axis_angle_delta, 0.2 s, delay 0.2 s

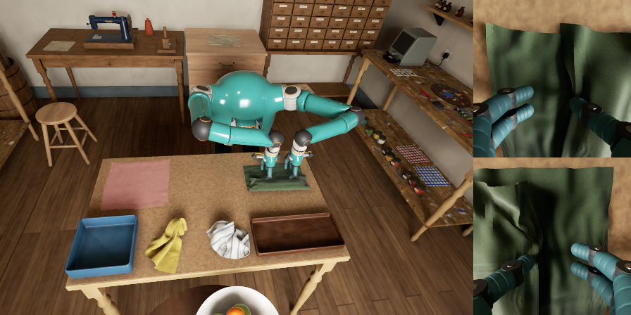R 404 62 33, -12 0 -99, -99 1 12, 41, tips 0 -29 145, 12 29 147, -12 29 147. L 405 182 33, -11 -1 -99, 99 0 -11, 40, tips 0 28 145, 12 -29 147, -12 -29 147. Base. Camera 1290 -266 1000, -71 14 -69, 13 99 7

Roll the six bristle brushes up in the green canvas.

right position: -2.4 -1.4 0.3; rotation: -0.02 -1.00 0.03 2.4; gripper: 4.0; thumb: 0.0 -0.1 0.1; index: 0.0 -0.2 0.0; middle: 0.0 -0.2 0.0
left position: -2.5 0.6 0.6; rotation: 0.02 -1.00 0.05 1.0; gripper: 4.1; thumb: 0.0 0.1 0.1; index: 0.0 0.0 0.0; middle: 0.0 0.0 0.0
